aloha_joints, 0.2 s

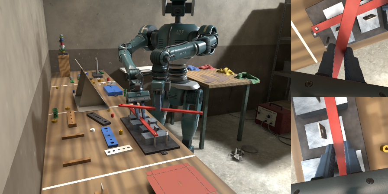R joints 78 -4 -102 46 -89 46 -5, 604 104 935, 28 39 -88, 81 -58 0, 18. L joints 88 14 -99 29 98 -84 -56, 649 226 1023, 0 0 -100, -94 -33 0, 18. Torso joints 497. Base. Camera 1417 662 1344, -80 -52 -30, -55 83 1
[1.544, 0.244, -1.735, 0.514, 1.709, -1.467, -0.970, 0.16, 1.355, -0.070, -1.772, 0.795, -1.560, 0.796, -0.081, 0.16, 0.497, 0.000, 0.000, 0.000]

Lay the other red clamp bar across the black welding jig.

[1.548, 0.250, -1.735, 0.528, 1.708, -1.468, -0.963, 0.00, 1.340, -0.069, -1.777, 0.791, -1.569, 0.776, -0.084, 0.00, 0.498, 0.000, 0.000, 0.000]
